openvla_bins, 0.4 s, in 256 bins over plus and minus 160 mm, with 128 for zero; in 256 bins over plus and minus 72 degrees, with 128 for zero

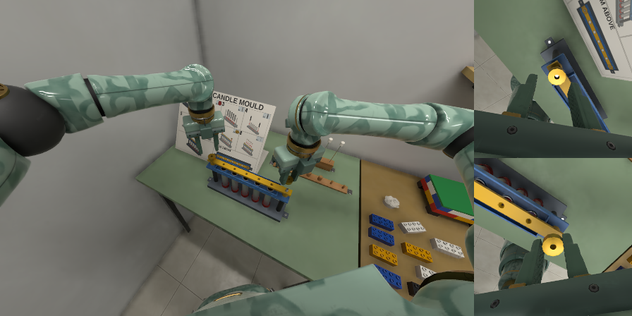R 148 58 454, 2 67 74, 95 -24 20, 26. L -95 -33 529, -1 67 74, 96 -21 20, 42. Base. Camera 1379, 0 -67 -74

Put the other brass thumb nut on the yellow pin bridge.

129 135 130 128 128 128 38 130 133 134 128 128 128 96 128 128 128
